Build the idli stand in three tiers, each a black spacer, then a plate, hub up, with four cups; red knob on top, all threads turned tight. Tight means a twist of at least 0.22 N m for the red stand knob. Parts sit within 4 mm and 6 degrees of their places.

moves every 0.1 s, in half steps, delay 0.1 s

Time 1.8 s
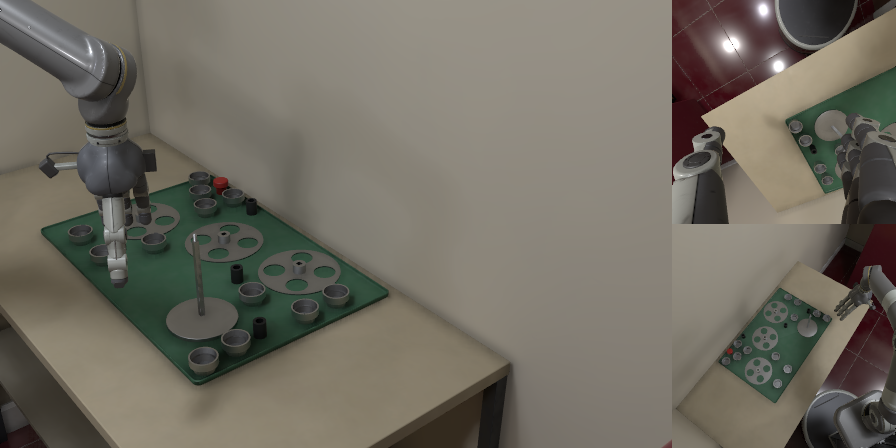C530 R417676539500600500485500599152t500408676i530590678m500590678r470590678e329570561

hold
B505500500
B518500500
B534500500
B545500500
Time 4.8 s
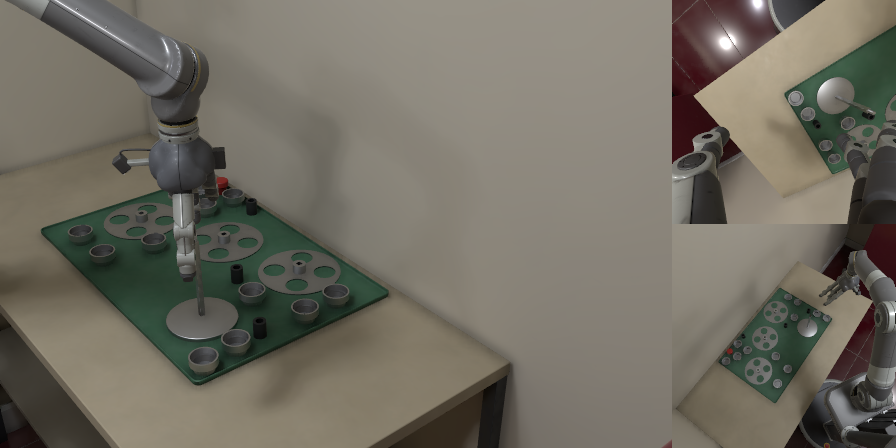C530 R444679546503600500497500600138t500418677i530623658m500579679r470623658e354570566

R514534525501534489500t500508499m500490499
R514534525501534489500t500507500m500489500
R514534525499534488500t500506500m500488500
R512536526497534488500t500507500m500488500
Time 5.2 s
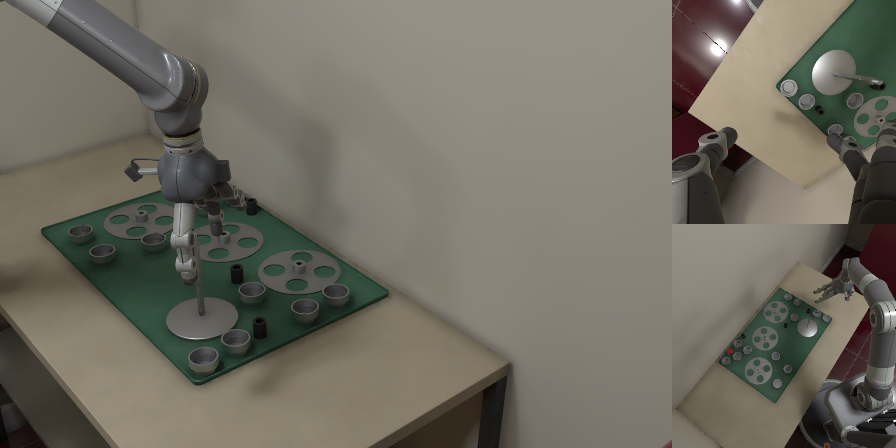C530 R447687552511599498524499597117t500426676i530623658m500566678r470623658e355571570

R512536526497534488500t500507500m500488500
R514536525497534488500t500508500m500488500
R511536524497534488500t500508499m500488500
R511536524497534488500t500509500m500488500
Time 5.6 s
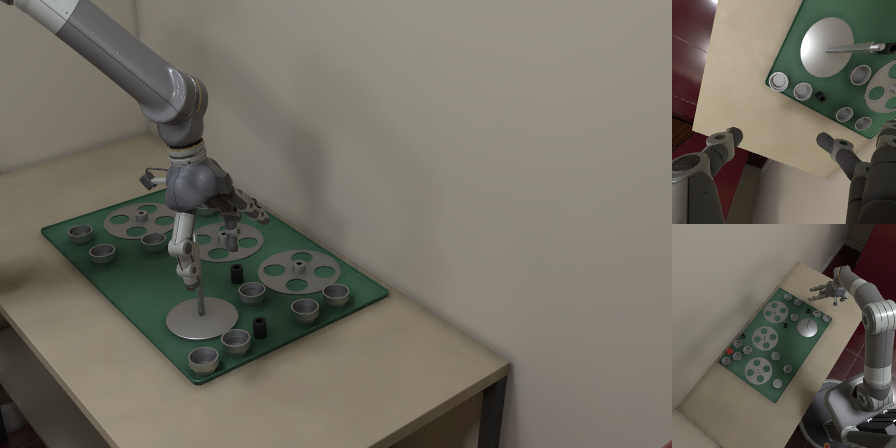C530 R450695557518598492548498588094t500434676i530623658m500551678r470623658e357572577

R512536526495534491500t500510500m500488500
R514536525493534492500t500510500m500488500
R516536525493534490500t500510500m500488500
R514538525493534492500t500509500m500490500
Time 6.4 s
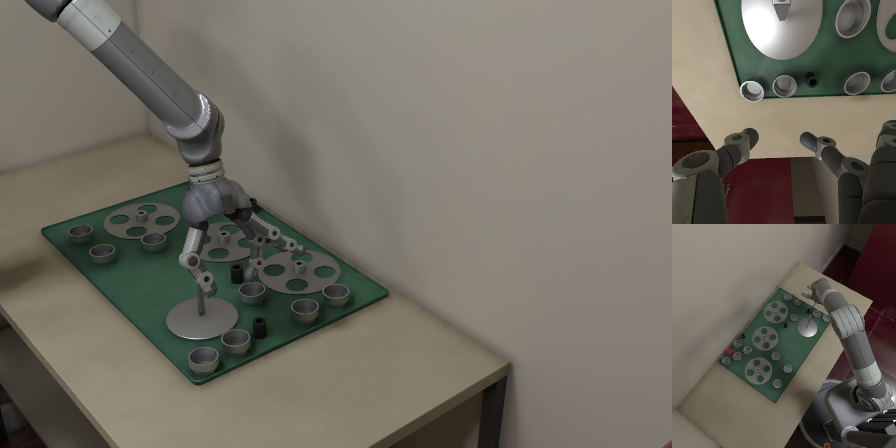C530 R456712568520594471586497550051t500457676i530623658m500531678r470623658e366586602

R513538523490534495500t500503499i500501499m500495499r500501499e518562576
R514538525490534495500t500511497i500499501m500481494r500499501
R516538525490534495500t500502500i500501499m500499500r500501499
R515538523489534497500t500511498i500499500m500490497r500499500
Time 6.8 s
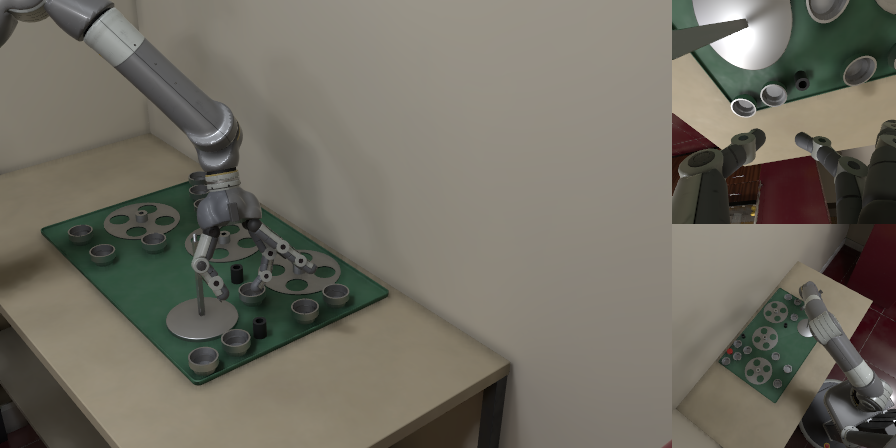C530 R459720573515590460597496526031t500466675i530623659m500520675r470623659e370600617

R513538523489534497500t500501501i500502498m500510503r500502498
R513540523489534497500i500504496r500504496
R515540523489534499500i500503497r500503497
R516540518489534499500i500505496r500505496
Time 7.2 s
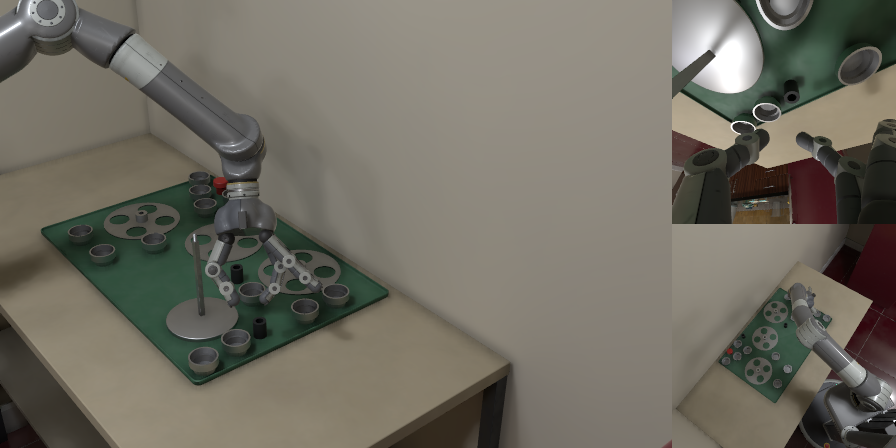C530 R462728578504586450600496499038t500468676i530621661m500529678r470621661e376619625

R513538517492532500500i500503497r500503497
R511532516492528500500
R508528512494520500500i500505496r500505496
R505524509498512499500i500503497r500503497
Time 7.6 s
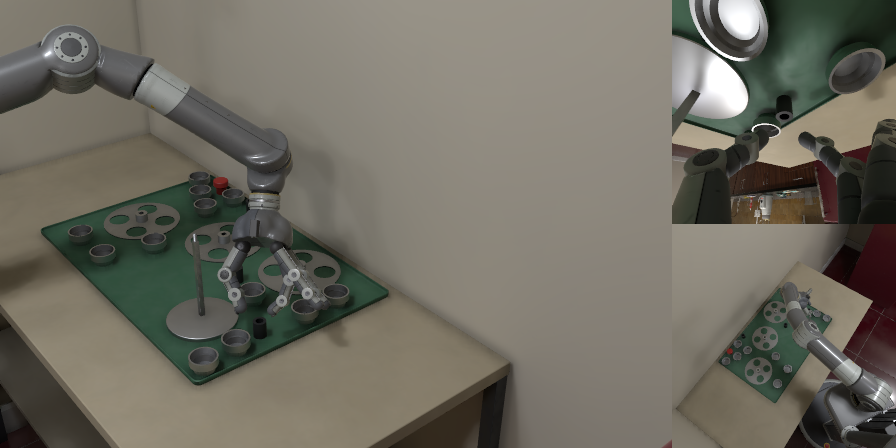C530 R464736581492583445598495479039t500467676i530621661m500530678r470621661e381635625

R503514503500506500500i500504496r500504496
hold
hold
R500498500
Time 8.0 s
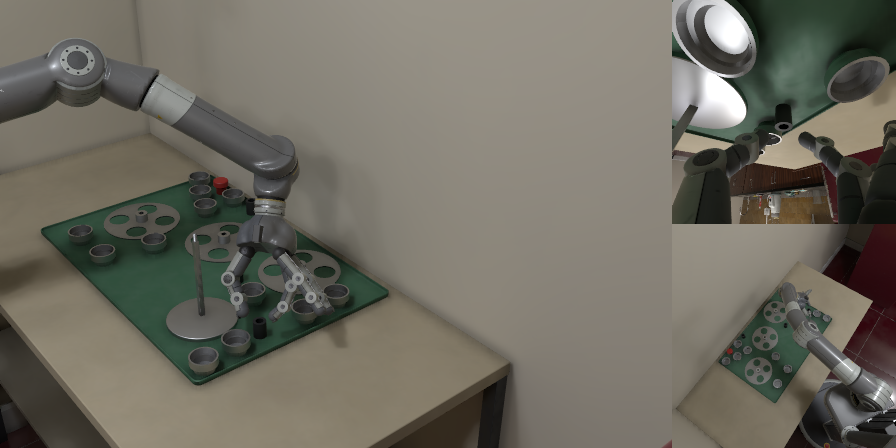C530 R465738582491583445597495476039t500467676i530625657m500530678r470624657e382637624

hold
hold
R500516500t500505500m500495500
R499532502
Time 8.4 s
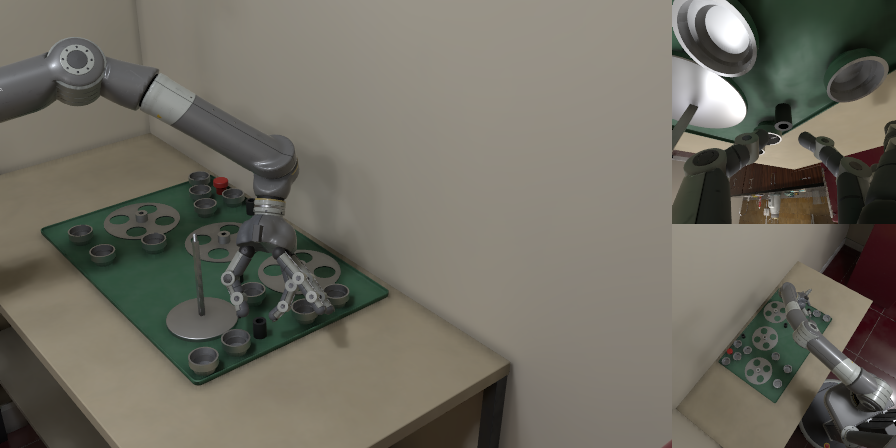C530 R465739582491583445597495476038t500468676i530625657m500529678r470625657e383638624

R499534502m500495500
R500524500t500504500m500495500
R500512500t500504500m500495500
Rt500504500m500495500
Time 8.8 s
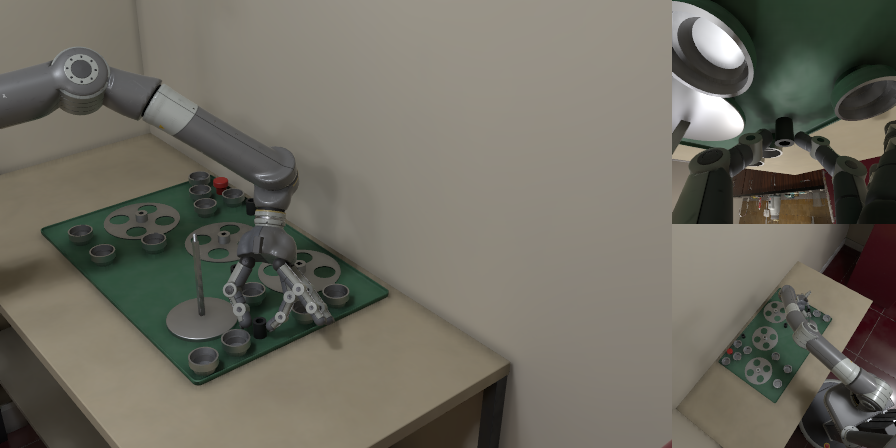C530 R465744582491583445597495476026t500473676i530625657m500523678r470625657e383642623

R500500500t500504500m500495500
Rt500504500m500495500
Rt500503499i500499501m500495498r500499501
R500496500t500509497i500494505m500485494r500495505
R500474500t500515494i500493506m500476489r500493506
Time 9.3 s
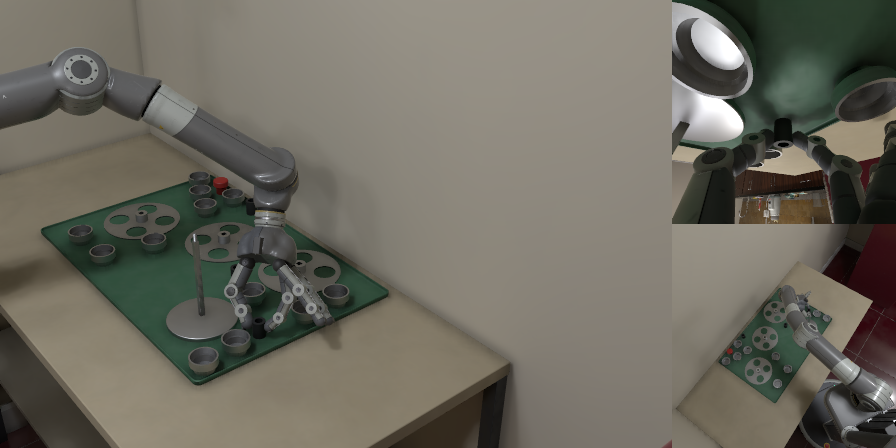C530 R465744582491583445597495476020t500476676i530624657m500519678r470624657e383641623

R500444500t500516494i500492506m500475489r500493506
R496416501t500517493i500492506m500475489r500492506
R490400503i500492506r500492506
R485394506t500517494i500492505r500492506
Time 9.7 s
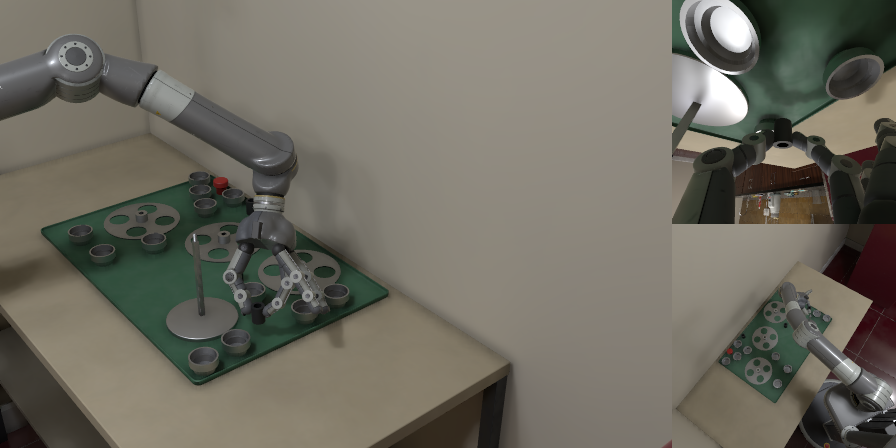C530 R464730582491583445597495476018t500477675i530615665m500518677r470615665e380630625

R479394508498500501500i500492505r500492505e465434516
R468398511i500492505r500492505e458434521
R457404517i500492505r500493504
R438420524i500492505r500493504
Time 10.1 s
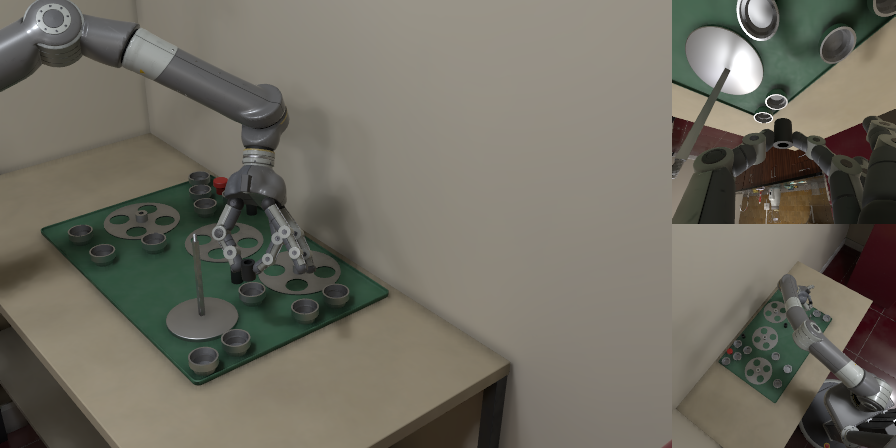C530 R459708584492583445597494477018t500477675i530605671m500518677r470606671e370613628

R425438530i500492504
R420454534
R425468530r500497501
R442486521i500498501
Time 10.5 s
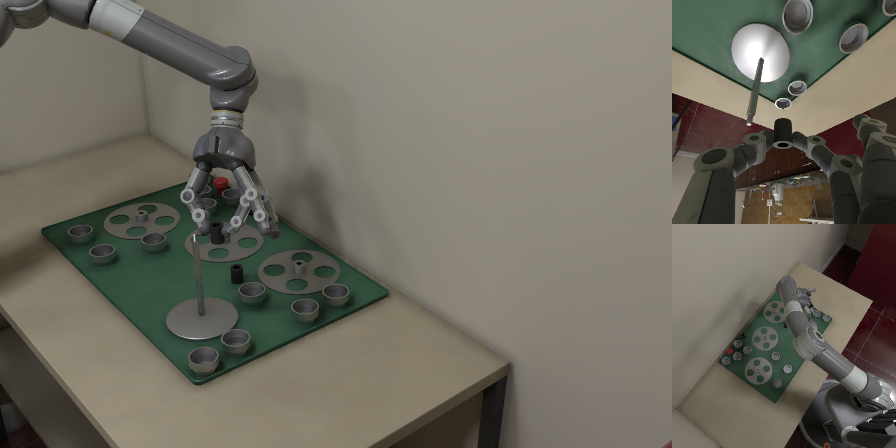C530 R443695591492583445597494477018t500477675i530596676m500518677r470600674e355599633

R463498515r500497501
R483502507r500496501
hold
hold
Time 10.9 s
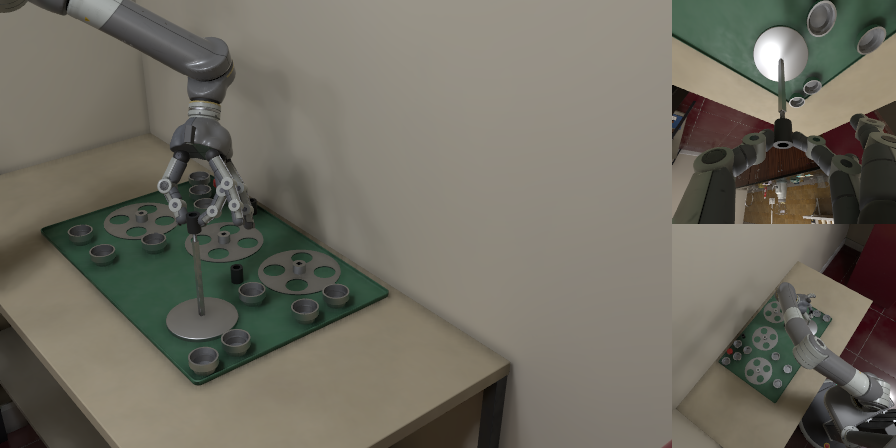C530 R436694594491583445597494476018t500477675i530595676m500518677r470595676e351597635

hold
R502502499501500502500
R502506499499500502500
R501514498
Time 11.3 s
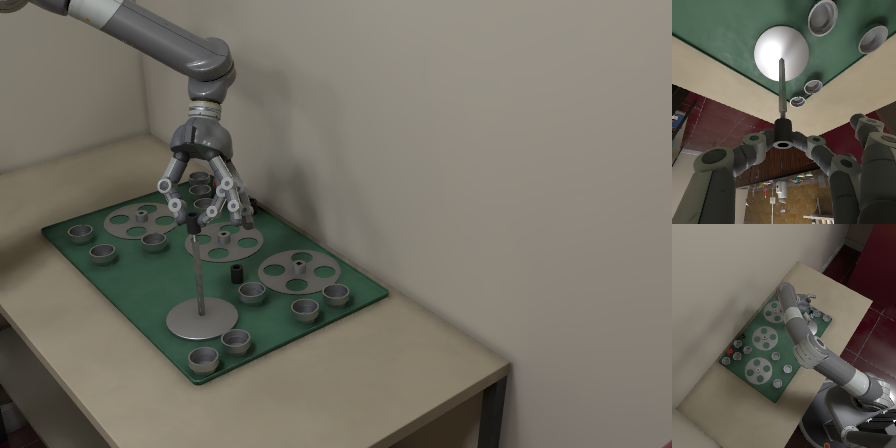C530 R436694593490583445597495476018t500477675i530595676m500518677r470594676e352598635

R502522499
R500524500
R500522500
R500516500
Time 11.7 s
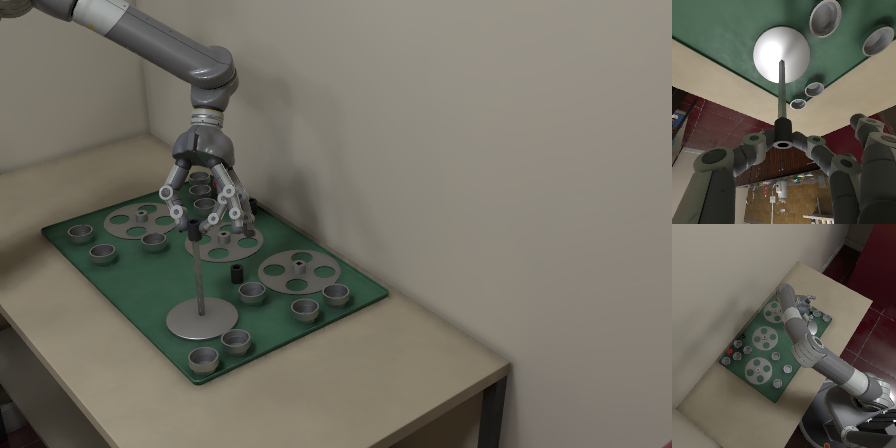C530 R436699593490582444597496476018t500477675i530595676m500518677r470594676e354601636

R500512500
R499508498
hold
hold
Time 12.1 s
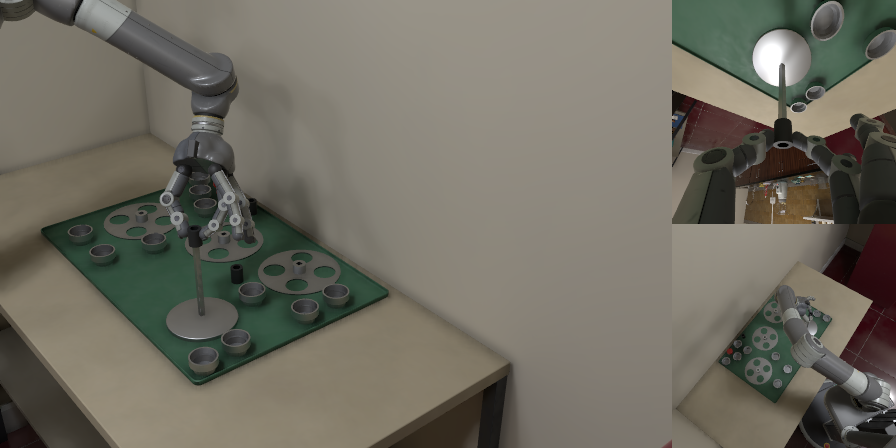C530 R436701593490582444597496476018t500477675i530595676m500518677r470594676e354601636

hold
R500518500
R500538500e509524510
R500558500e512534513
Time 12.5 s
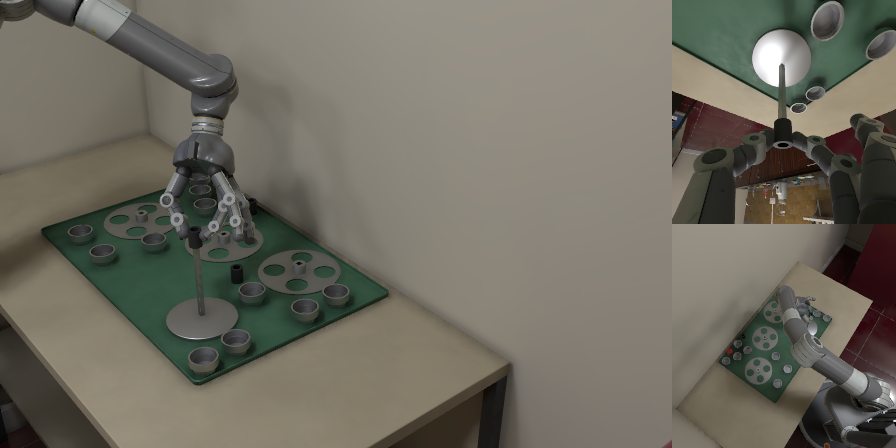C530 R436704593490582444597496476018t500477675i530595676m500518677r470594676e355604637

R500568500e516536512
R499574498e520540511
R500576500e520542511
R500576500e519544509
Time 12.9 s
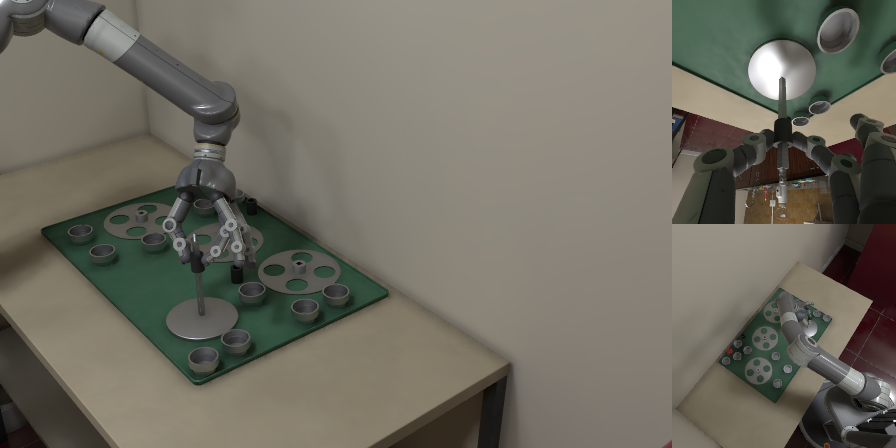C530 R436719593490582444597496476018t500477675i530595676m500518677r470594676e359613639

R500576500e519544507
R500570500e516540506
R500562500e514536504
R500546500e509528504
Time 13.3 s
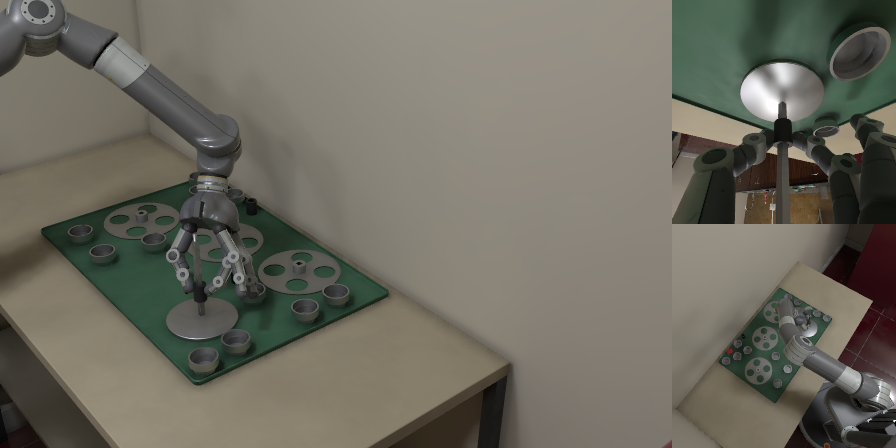C530 R436735593490582444597496476018t500477675i530595676m500518677r470594676e363622641

R500530500e507518502
Re501506502
R499504498
hold
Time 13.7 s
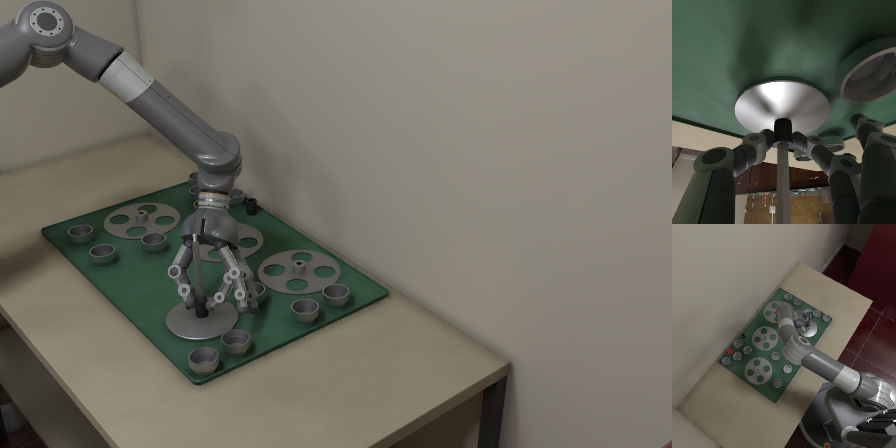C530 R436741593490582444597496476018t500477675i530595676m500518677r470594676e364625641

hold
Rt500513496m500481493
R500502500t500504499m500493498
Rt500499500m500501500
R501498502t500498500m500502500
R505486517502496499500t500497500m500503500
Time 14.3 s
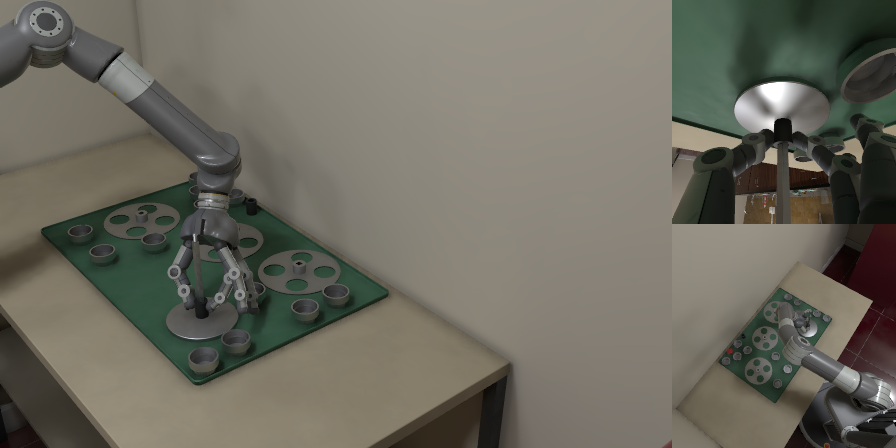C530 R436741593490582444597496476022t500475676i530595676m500520678r470594676e364625641

R508470535502492499500t500496500m500503500
R509458558502484501500t500491500i500514492m500509500r500514493
R510452576504478501500t500494500i500517491r500517491
R511456586504478501500i500520488r500521488
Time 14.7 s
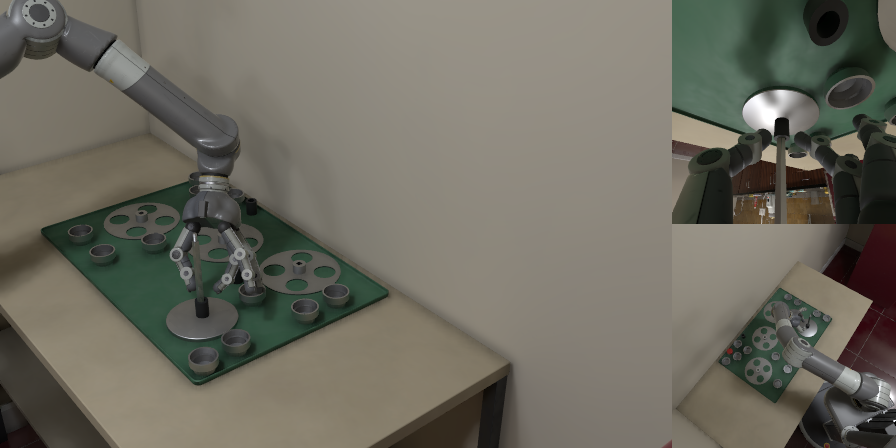C530 R438733605496584445599496487036t500469676i530605671m500528678r470605671e359619643

R507464590504478501500i500516489m500503500r500515490
R506476592504476501500i500512490r500512491
R503486595504476501500i500508493r500508493
R498498594504478501500
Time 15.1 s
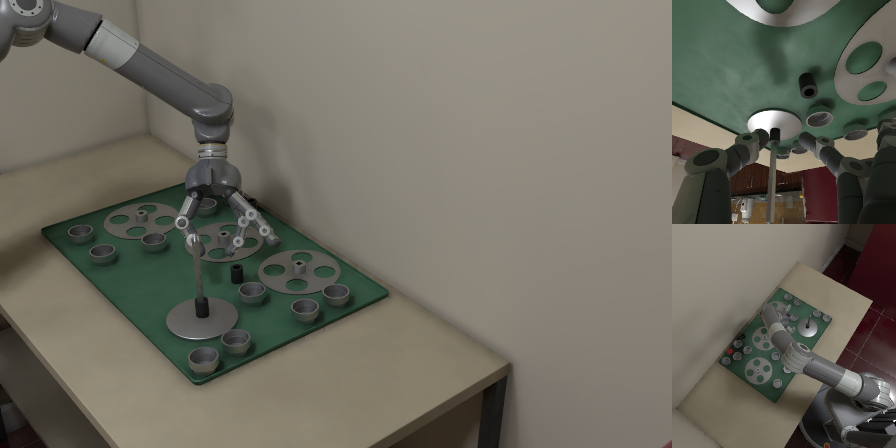C530 R440727626505586448600497505039t500468676i530622659m500530678r470621660e353616646

R497510597504476501500r500503497e475514522
R494518593504476501500e478522523
R492524594504476501500i500501499
R491528592504478501500r500501500
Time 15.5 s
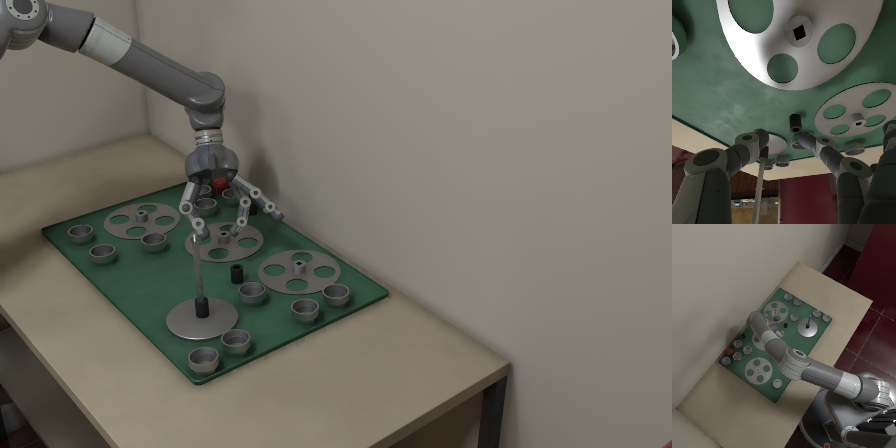C530 R439730647514587453597497523039t500468676i530624657m500530678r470624657e349621651

R493530590507478502500
R493532577505478503500
R494530564504482501500
R494528545504488499500
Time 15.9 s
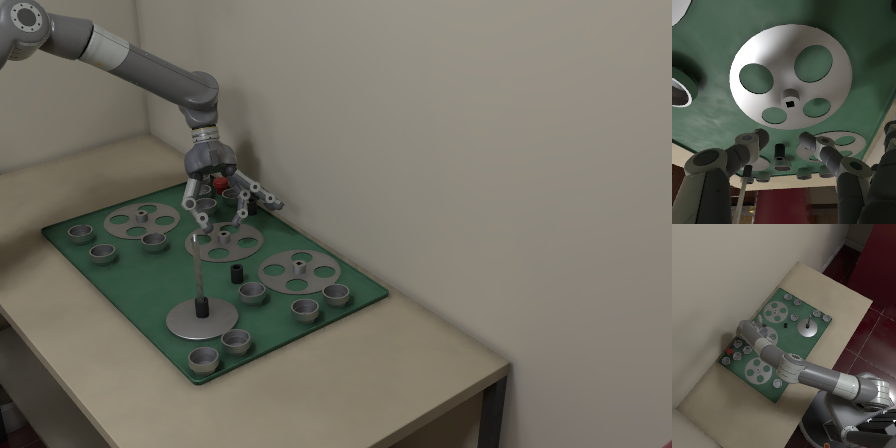C530 R437737664519589458593498538039t500468676i530625657m500530678r470625657e348627653

R499520525502494499500
R500512508
hold
hold
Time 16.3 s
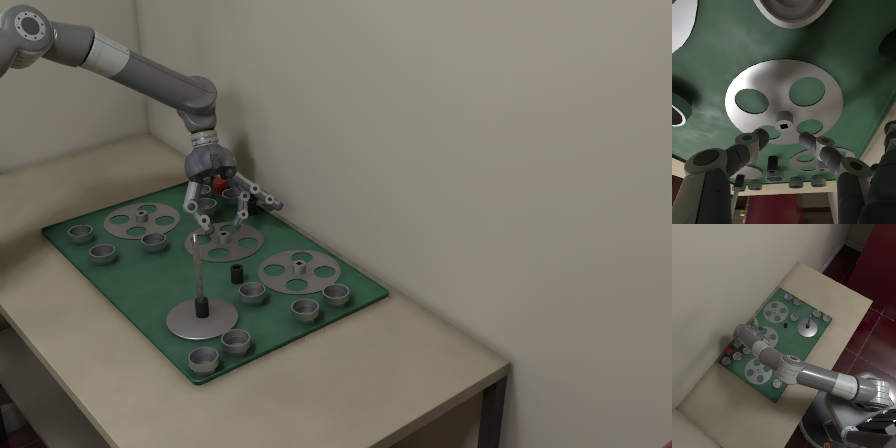C530 R437740668520589459592498540039t500468676i530625657m500530678r470625657e348630654

hold
hold
R498512501t500504500m500496500
R498524501t500505500m500495500
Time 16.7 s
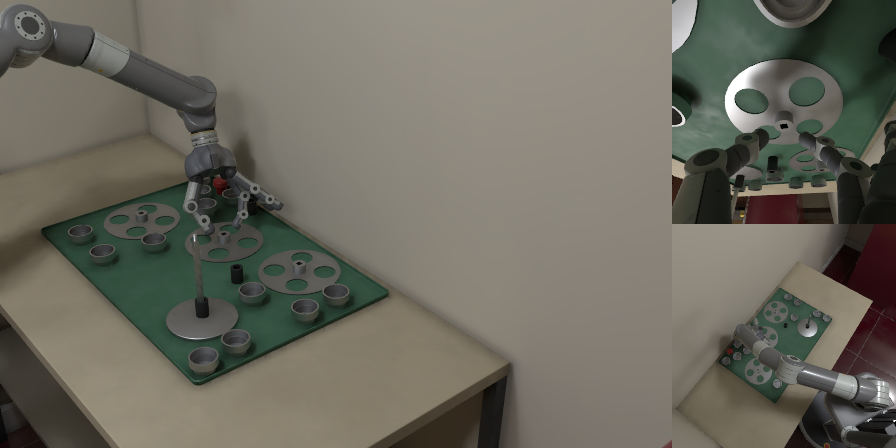C530 R437741668520589459592497540038t500468676i530625657m500530678r470625657e348631654

R498524501t500505500m500495500
R500518500t500505500m500495500
Rt500505500m500495500
R500502500t500505500m500495500
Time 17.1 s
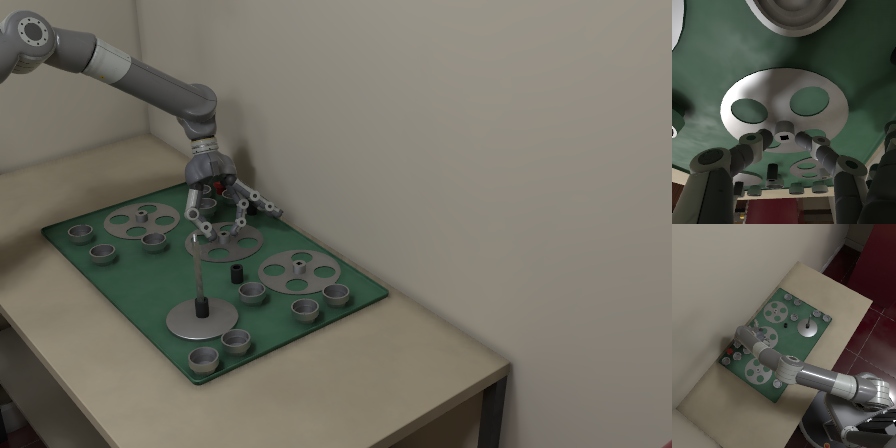C530 R437745668520589459592498540026t500474676i530625657m500524678r470625657e349633655

R500500500t500505500m500500499
Rt500507497i500497503m500487495r500498501
Rt500516494i500494505m500474489r500495504
Rt500522490i500493506m500463483r500492507
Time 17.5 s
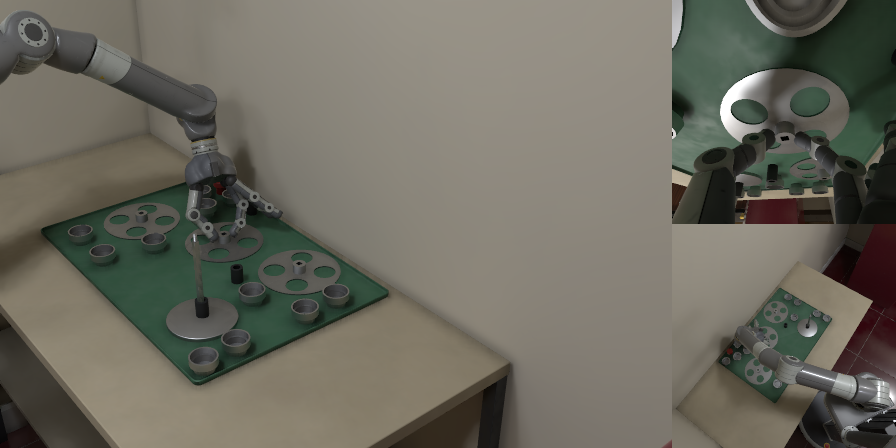C530 R437745668520589459592498540022t500477675i530622659m500522677r470620661e349633655

R500496500i500492506m500465484r500493506
R500488500t500522490i500492506r500494504
R499468498i500492506m500465484r500494504
R499446496i500492505r500495503
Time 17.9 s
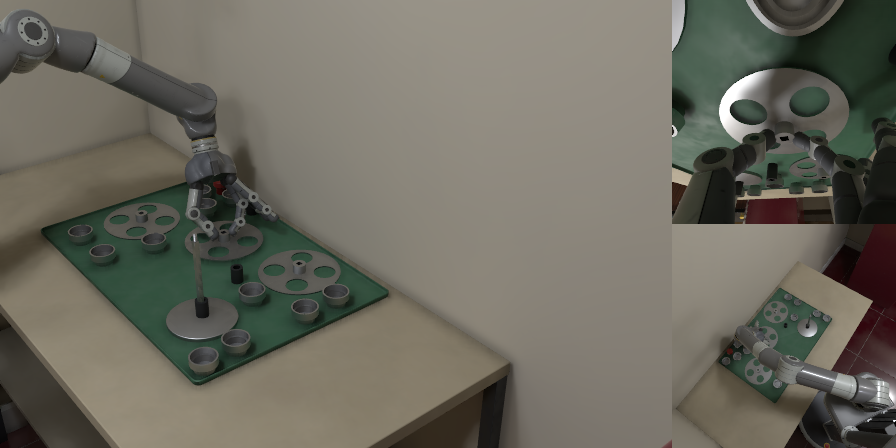C530 R437742668520589459592497540021t500477675i530613666m500522677r470611668e348631654

R499422490i500492505r500493504
R499404484500498500500i500492505m500465483r500493504
R500400473i500492505r500493504
R500404463i500492504r500494503e478432481
